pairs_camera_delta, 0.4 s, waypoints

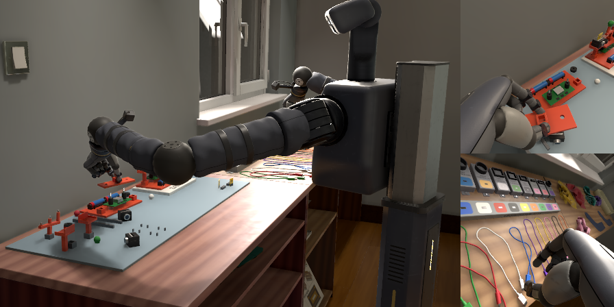R 237 -116 2186, 7 97 24, -27 -22 94, 13, tips 15 27 124, 15 66 126, 7 44 74, -10 40 66, -22 39 60. L -331 68 1591, 32 77 55, 74 15 -65, 3, tips 17 -34 124, 19 -60 126, 7 -45 63, -10 -42 56, -22 -42 51. Base. Camera 551, 2 -98 -21

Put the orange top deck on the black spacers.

R: position x=+0 y=+0 z=+0 grip=-1 thumb thumb_x=+0 thumb_y=+0 thumb_z=+0 index index_x=+0 index_y=+0 index_z=+0 middle middle_x=+0 middle_y=+0 middle_z=+0 ring ring_x=+0 ring_y=+0 ring_z=+0 little little_x=+0 little_y=+0 little_z=+0 | L: position x=-19 y=+11 z=+109 rotation rx=+0.1 ry=-12.6 rz=-2.3 grip=-3 thumb thumb_x=+3 thumb_y=-19 thumb_z=-7 index index_x=+0 index_y=+20 index_z=-8 middle middle_x=+0 middle_y=+0 middle_z=+1 ring ring_x=+0 ring_y=+0 ring_z=+0 little little_x=+0 little_y=+0 little_z=+0 | base forward=+0 left=+0 turn_left=+0.0
